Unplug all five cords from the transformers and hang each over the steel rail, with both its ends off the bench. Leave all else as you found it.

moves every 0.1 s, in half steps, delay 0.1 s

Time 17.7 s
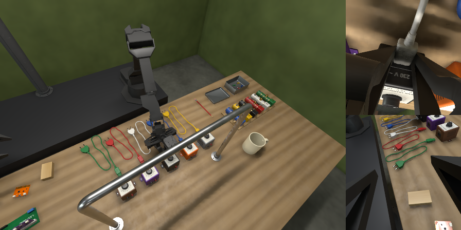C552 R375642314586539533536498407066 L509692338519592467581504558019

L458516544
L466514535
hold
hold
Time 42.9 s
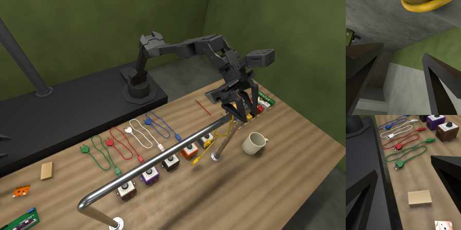C552 R375642314586540533536498407066 L564587316552556435574509567048

L448414563503508488500
L423396590504510486500
L405404612504508489500
L395432625506506495500
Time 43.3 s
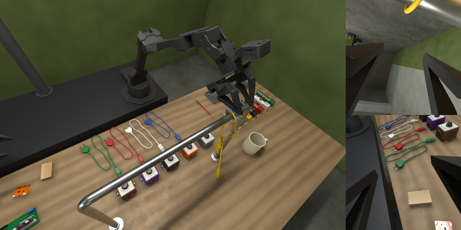C552 R375642314586540533536498407066 L559582321551557436576504565048

L392476625508504501500
L395518618511502507500
L402558602513498510500
L412586586512496511500
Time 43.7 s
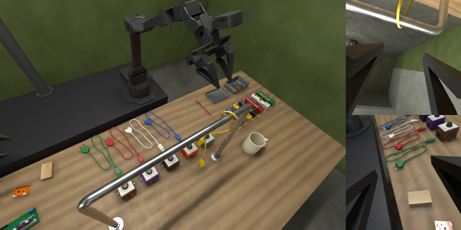C552 R375642314586540533536498407066 L545578340549562439577501563048

L421606571511496514500
L428614563511494514500
L431618558511494514500
L431620555511494514500
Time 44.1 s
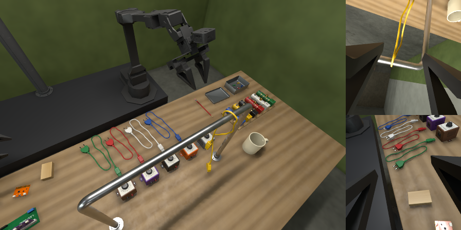C552 R375642314586540533536498407066 L533596352545571446576502565048

L433620554511494514500
L434620555511494514500
L436620554511494514500
L437622553511494514500
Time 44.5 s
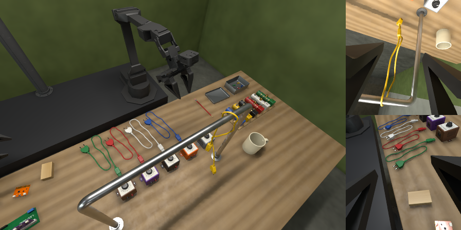C552 R375642314586540533536498407066 L522619361539580455572504569048

L438624550511494514500
L438624550511494514500
L436624551511494514500
L436624551511494514500
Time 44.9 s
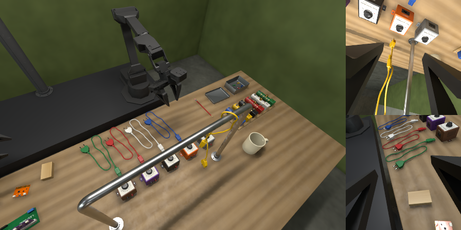C552 R375642314586540533536498407066 L514638369534586463569504572048

L436626551513496516500
L438626550513496516500
L439626549513494516500
L441622548511494517500
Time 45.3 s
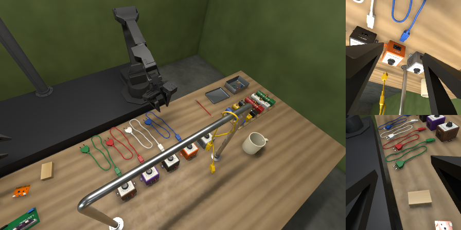C552 R375642314586540533536498407066 L504659377527592471566504575048

L450606540510496512500
L461584531508498509500
L475552517505498506500
L486526508
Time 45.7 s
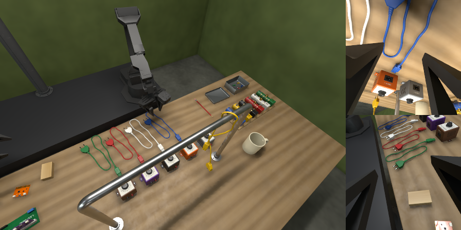C552 R375642314586540533536498407066 L496676385520595478563505577048

hold
hold
hold
hold
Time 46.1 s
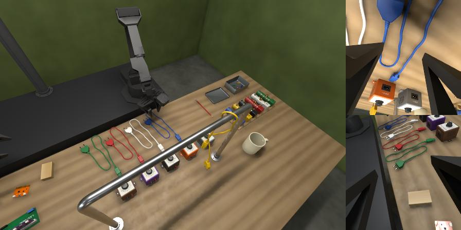C552 R375642314586540533536498407066 L494680386519596479563504578048

hold
hold
hold
L499498496
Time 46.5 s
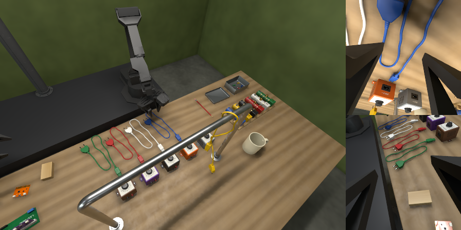C552 R375642314586540533536498407066 L494680386519596480563504578048

hold
hold
hold
hold
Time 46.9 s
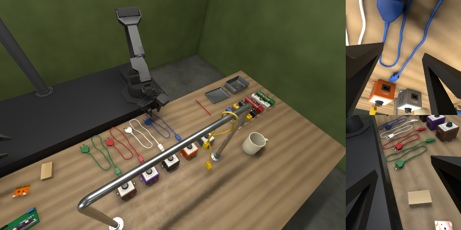C552 R375642314586540533536498407066 L494680386519596480563504578048

hold
hold
hold
hold
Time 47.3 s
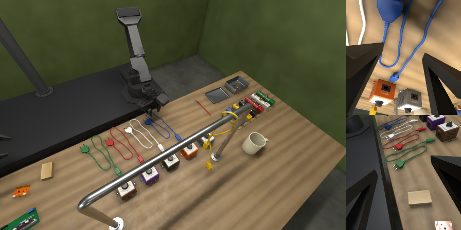C552 R375642314586540533536498407066 L494680386519596480563504578048

hold
hold
L498512494497500500490
L498528494497500500477
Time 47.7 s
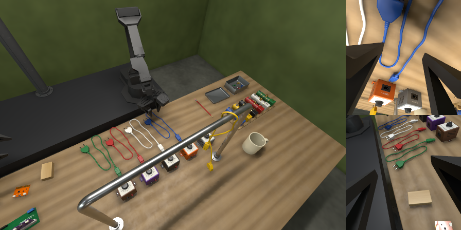C552 R375642314586540533536498407066 L494680386519596480563504578048

L499548493
L498560491500502500495
L500558490
L501552489500502500497
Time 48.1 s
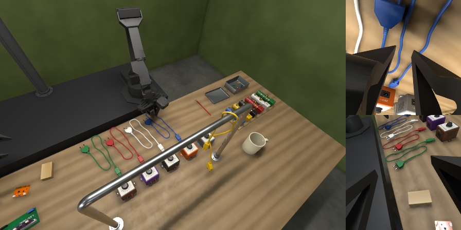C552 R375642314586540533536498407066 L494687385518596479562505578020

L504542489
L505536491497502500500
L505524493
hold
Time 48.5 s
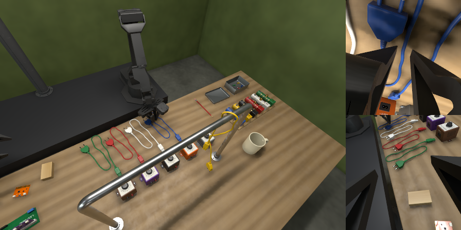C552 R375642314586540533536498407066 L494694384518596480563505577017

hold
hold
L502500499500498500483
hold
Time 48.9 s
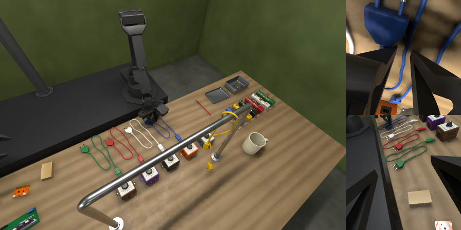C552 R375642314586540533536498407066 L495695384518596479564505577017

hold
hold
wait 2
L502478499495504494500
L503452497492508486500
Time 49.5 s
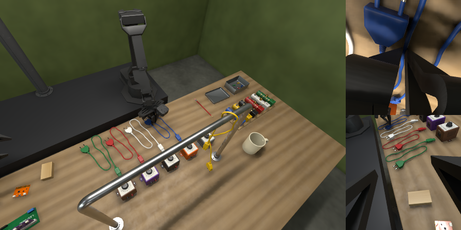C552 R375642314586540533536498407066 L495695384518596479563505577003

L505414496483514475500
L504384492479520468500
L506362488476524463500
L506350485473524460500
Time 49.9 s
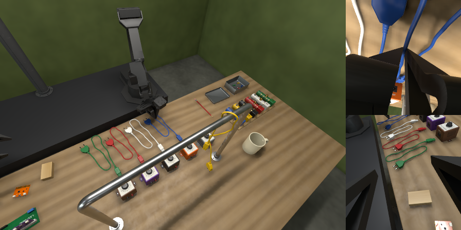C552 R375642314586540533536498407066 L495681384529590469570502571003

L512340477471524461500
L516332469470522463500
L522330464470518465500
L524330460468514467500
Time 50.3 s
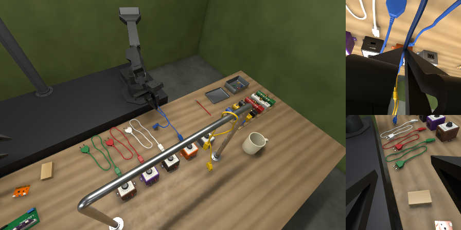C552 R375642314586540533536498407066 L497658381541578453578497563003

L528330455469512468500
L528328452471512470500
L530328451471512470500
L532326454469510471500
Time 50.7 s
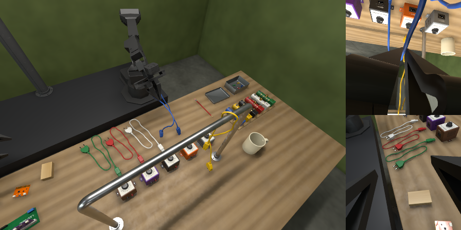C552 R375642314586540533536498407066 L501638375547566442581493558003

L536324456467508472500
L536324456467508472500
L535326454469508474500
L534326452469508474500
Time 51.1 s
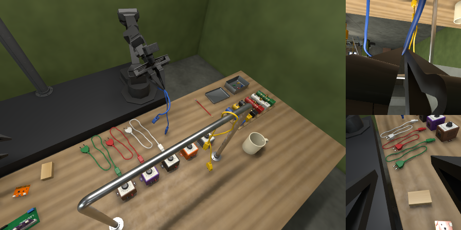C552 R375642314586540533536498407066 L505614369552550431583490555003

L532324454470508473500
L531322455469508471500
L530322458467510472500
L531322459467510472500
